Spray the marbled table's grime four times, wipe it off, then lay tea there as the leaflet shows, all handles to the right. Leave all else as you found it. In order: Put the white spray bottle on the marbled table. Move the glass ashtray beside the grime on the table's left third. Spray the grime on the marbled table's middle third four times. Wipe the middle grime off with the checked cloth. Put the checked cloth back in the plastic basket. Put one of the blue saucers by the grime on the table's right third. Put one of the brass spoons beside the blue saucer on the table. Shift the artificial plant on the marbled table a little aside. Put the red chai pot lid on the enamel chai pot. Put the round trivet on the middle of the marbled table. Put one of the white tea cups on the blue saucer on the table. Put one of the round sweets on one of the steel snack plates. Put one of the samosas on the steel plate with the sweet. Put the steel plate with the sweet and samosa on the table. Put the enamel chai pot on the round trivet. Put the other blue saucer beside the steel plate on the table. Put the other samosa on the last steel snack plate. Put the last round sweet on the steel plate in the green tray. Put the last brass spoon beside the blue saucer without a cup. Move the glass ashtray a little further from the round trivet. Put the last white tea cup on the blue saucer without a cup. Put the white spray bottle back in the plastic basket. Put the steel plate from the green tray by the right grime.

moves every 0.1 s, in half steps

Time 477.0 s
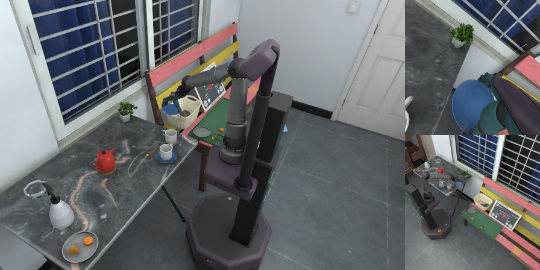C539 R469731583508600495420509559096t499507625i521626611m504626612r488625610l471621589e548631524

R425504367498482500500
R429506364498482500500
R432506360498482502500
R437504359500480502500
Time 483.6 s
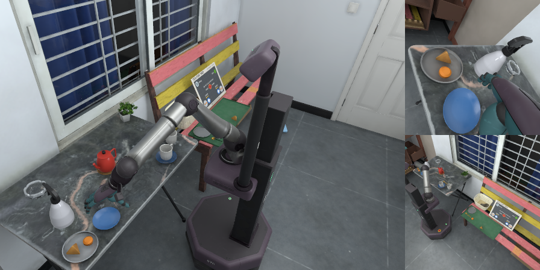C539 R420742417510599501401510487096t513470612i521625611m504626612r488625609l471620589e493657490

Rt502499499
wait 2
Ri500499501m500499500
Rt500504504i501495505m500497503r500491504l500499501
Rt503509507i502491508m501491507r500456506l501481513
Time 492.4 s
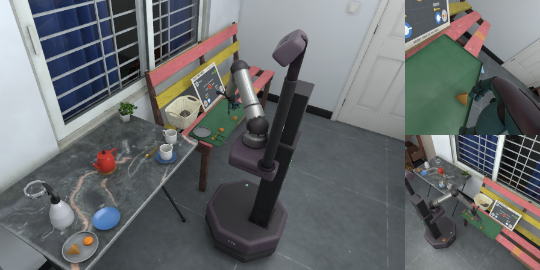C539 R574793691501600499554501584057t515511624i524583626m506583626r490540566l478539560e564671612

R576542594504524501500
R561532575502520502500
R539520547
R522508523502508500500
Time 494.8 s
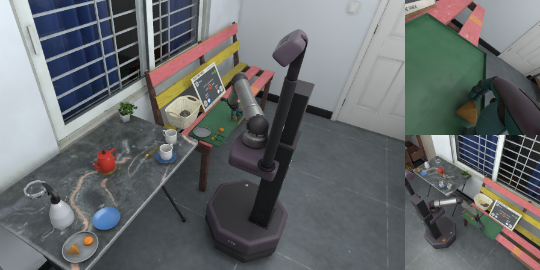C539 R585816703500600500564500577057t515511624i524583626m506583626r490540566l478539560e568696624

hold
hold
Rt500504500i500495500m500495500
hold
Rt500504500i500495500m500495500
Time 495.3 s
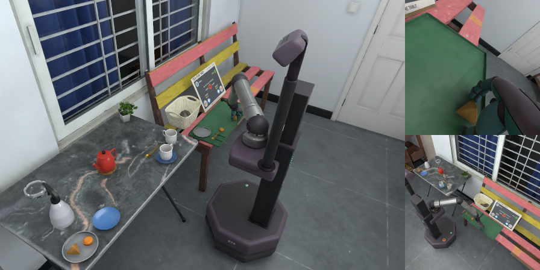C539 R584817703500600500564500577051t515513624i524579626m506579626r490540566l478539560e568696624

Rt500504500i500495500m500495500
Rt500504500i500495500m500494500
Rt500504500i500495500m500495500
Rt500504500i500494500m500494500
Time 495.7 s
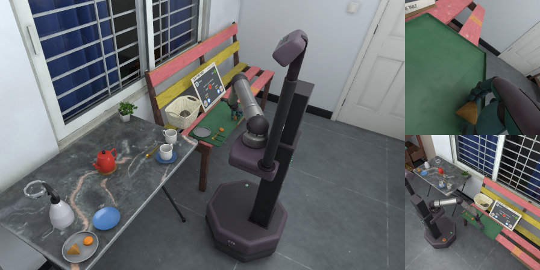C539 R584817703500600500564500577042t515517624i524574626m506574626r490540566l478539560e568696624

Rt500504500i500494500m500494500
Rt500504500i500494500m500494500
Rt500505500i500494500m500494500
Rt500500499i500494500m500494500
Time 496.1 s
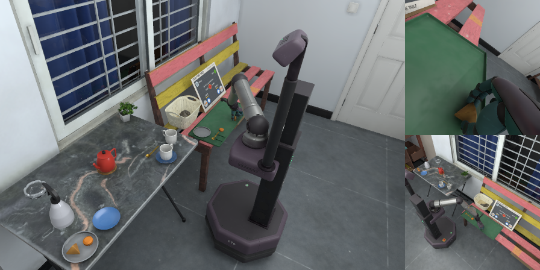C539 R584817703500600500564500577032t515521625i524568626m506567626r490540566l478539560e568696624

Ri500499500m500494500
Rm500493499
Rt500501500m500493499
Rm500493499
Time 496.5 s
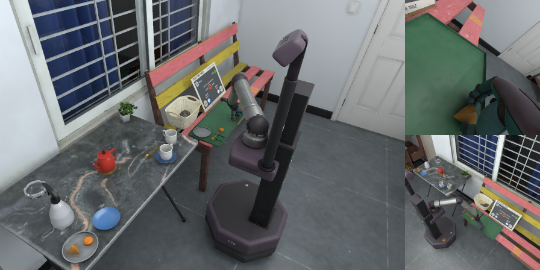C539 R585817703500600500564500577031t515518624i524566626m506562626r490540566l478539560e568696624

Rt500504500i500497499m500498499
Rt501509499i499495499m500498498r500500498l501500498
Rt501512499i499494499m500497498r500500497
R500496498t501510499i499496499l501500497
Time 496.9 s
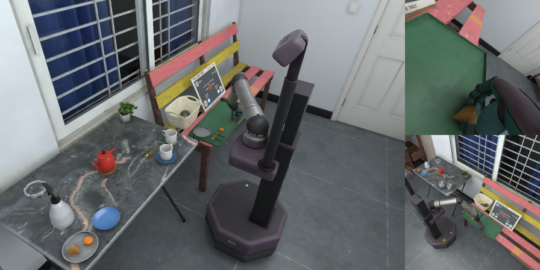C539 R584817703500600500564500577029t515519624i524565626m506561626r490540565l479539558e568696624

R500484498t500507499m500497499r500500497e510488500
R495470497r500500497l500500498
R470456485500496500500l500500498
R439448472500490500500r500500497l500500498
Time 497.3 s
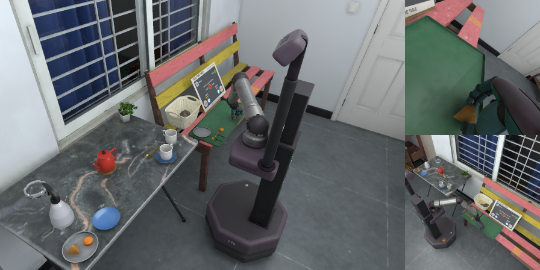C539 R584813703500600500564500577029t515519624i524565625m506561626r490540561l479539556e568693624

R405450457500484500500
R383454446500480500500r500501498l500501498
R372460439500478500500
R370464439500478500500e431454450
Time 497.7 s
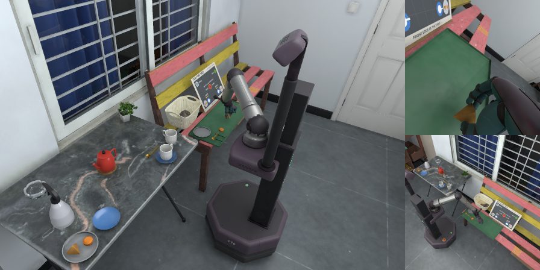C539 R567806696500600500556500583029t515519624i524565625m506561626r490541559l478540554e558684617

R385470444500480500500
R407476455500484500500
R441482471
R469490483
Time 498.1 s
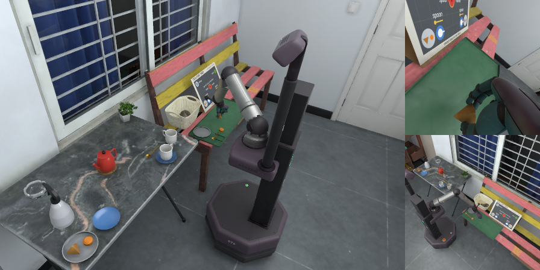C539 R551802689500600500548500588029t515519624i524565625m506561626r490541559l478540553e549679611

hold
hold
hold
hold
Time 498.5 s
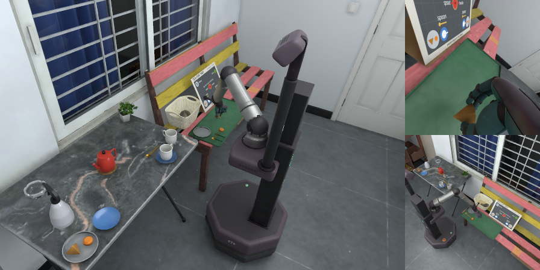C539 R550802688500600500547500588029t515519624i524565625m506561626r490541559l478540553e549679610

B501503500
R500498500500498500500 B504513500
B509527500
B514540500
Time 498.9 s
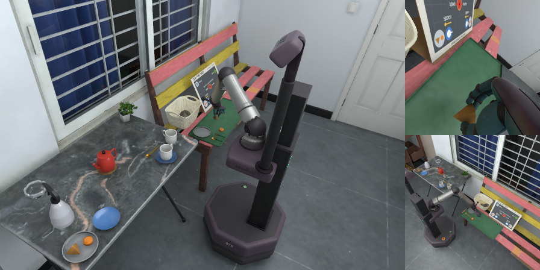C539 R544802682500600500547500589029t515519624i524565625m506561626r490541559l478540553e545679606

R498496498500500500500 B517549500
R500498498 B518555500
B519556500
B518554500
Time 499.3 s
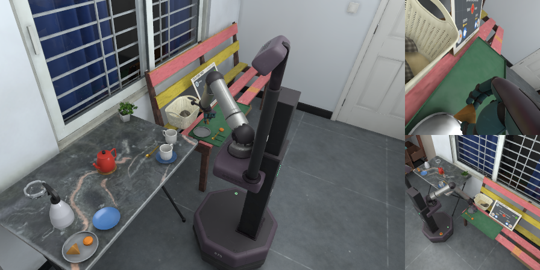C539 R525802665500600500547500588029t515519624i524565625m506561626r490541559l478540553e527679590

B516548500
B512538500
B509525500
B504512500
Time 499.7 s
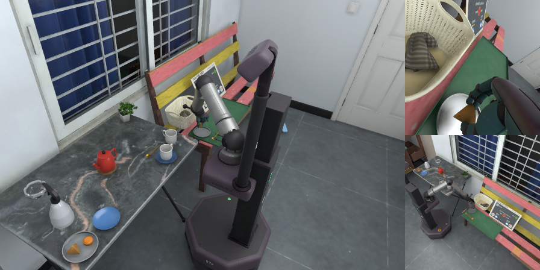C539 R514802654500600500547500588029t515519624i524565625m506561626r490541559l478540553e514679577

hold
hold
hold
hold
hold
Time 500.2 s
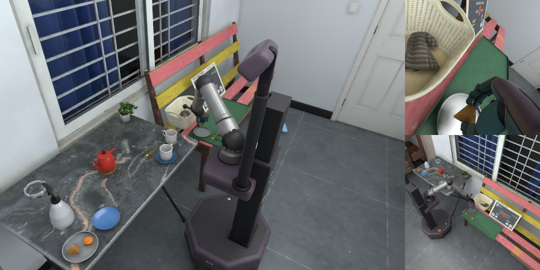C539 R514802654500600500547500588029t515519624i524565625m506561626r490541559l478540553e514679577

hold
R499520496
R497542493
R495560493
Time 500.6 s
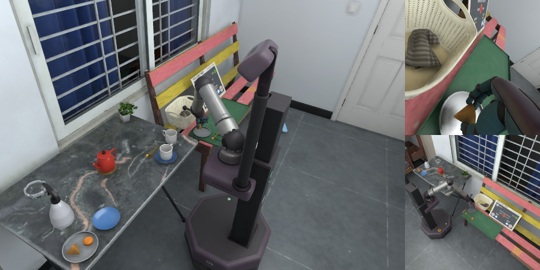C539 R514804654500600500547500588029t515519624i524565625m506561626r490541559l478540553e513681577

R497564493
R499556496
R500544498
R500526498
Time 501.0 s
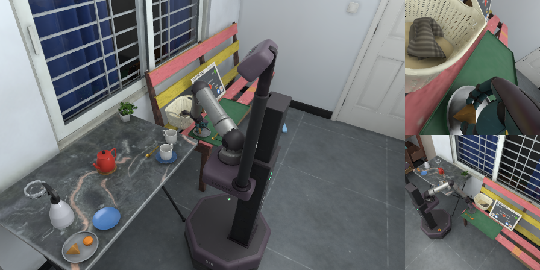C539 R514814653500600500547500588029t515519624i524565625m506561626r490541559l478540553e509689579

hold
hold
hold
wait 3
R504498501
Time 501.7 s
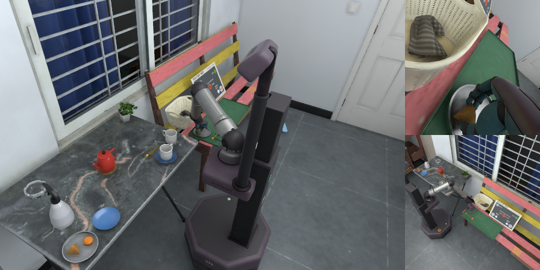C539 R514816653500600500547500588029t515519624i524565625m506561626r490541559l478540553e508690579

hold
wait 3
Rt500504500i500499500m500499500
Rt500501500i500499500m500499500
Rt500498500i500502500m500502500
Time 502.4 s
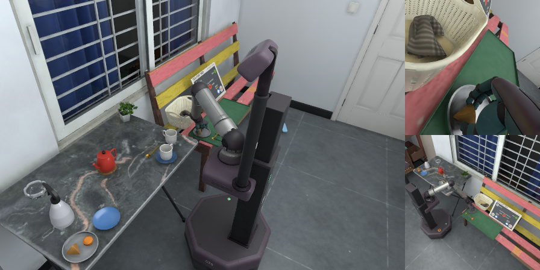C539 R514816654500600500547500588030t515519625i524566626m506562626r490541559l478540553e508690579

Rt500496500i500504500m500504500
Rt500490499i500513499m500517499r500500502l500500502
Ri500517499m500522498l500500503
Rt500497500i499512500m500516499
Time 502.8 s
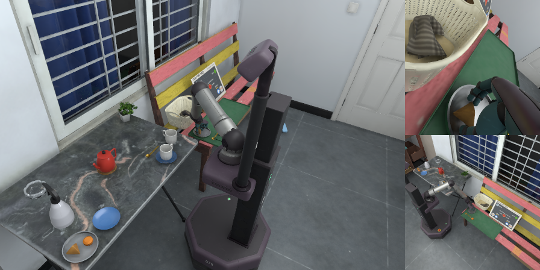C539 R514816654500600500547500588051t515511624i524577625m506576625r490541560l478540555e508690579

Rt500502500i500504500m500505500r500500502l500500503
Rr500500502
Ri500498500
R500486498m500499500r500500502l500500501
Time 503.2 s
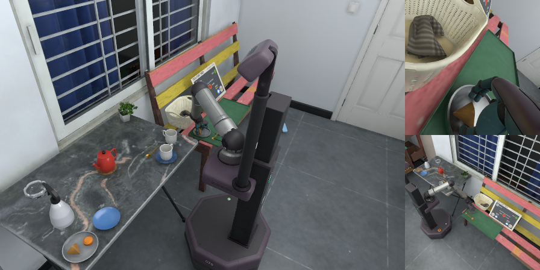C539 R514816654500600500547500588054t515512624i524581625m506581625r490541562l478540558e508690579

R500466498r500500502
R500438498e523448491
R500412498r500500502l501499501e536428487
R500404498e541422482
